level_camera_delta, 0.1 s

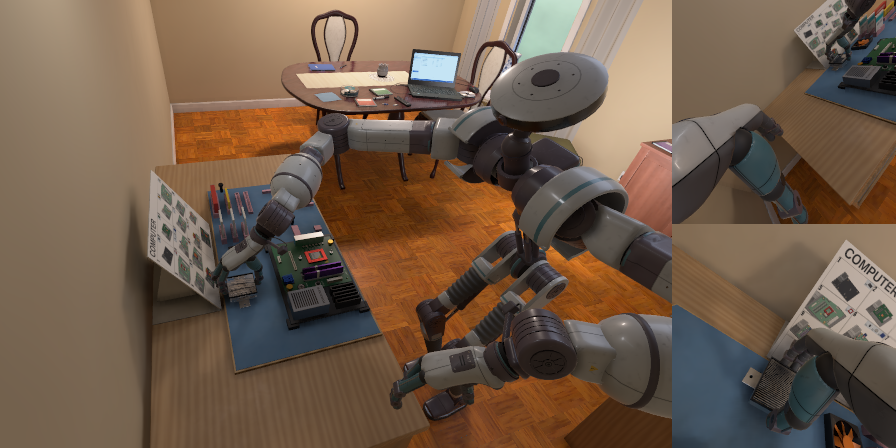R -219 898 790, 0 100 0, -94 0 -34, 80, tips 21 7 153, 34 108 155, 9 108 154. L 254 713 364, 1 100 0, 100 -1 -1, 119, tips 22 14 152, 30 -130 154, 6 -130 154. Base. Camera 949, 5 63 78, 100 -9 0

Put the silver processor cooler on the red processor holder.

R500498500500500500483t502531497i499483499m500484498 L500500500500500500500 B500500500
